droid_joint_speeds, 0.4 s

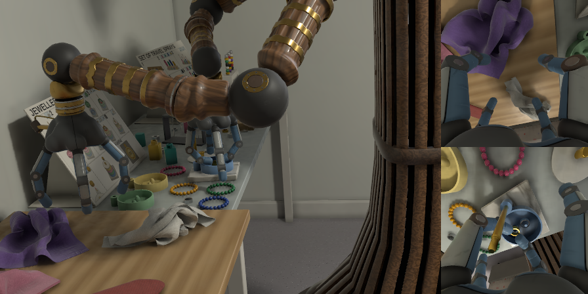R joints 21 68 -115 115 59 -78 -94, 431 45 41, 0 0 -100, -96 -27 0, 14, tips 0 -18 163, 121 0 174, 0 16 163, -121 0 175. L joints 67 50 -75 95 49 -104 130, 657 452 122, 0 0 -100, 38 -92 0, 137, tips 0 78 179, 78 0 179, 0 -78 179, -78 0 179. Torso joints 415. Base. Camera 173 1620 566, 14 -95 -29, -99 -12 -9

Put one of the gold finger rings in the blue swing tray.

[0.00, 0.00, -0.01, -0.01, -0.01, 0.01, 0.00, 1.00, 0.000, 0.000, 0.000, 0.000, 0.000, 0.000, 0.000, 0.000, 0.000, 0.000, 0.000, 0.000, 0.00, 0.00, 0.00, 0.00, 0.00, 0.00, 0.00, 0.30, 0.000, 0.000, 0.000, 0.000, 0.000, 0.000, 0.000, 0.000, 0.000, 0.000, 0.000, 0.000, 0.000, 0.000, 0.000, 0.000]
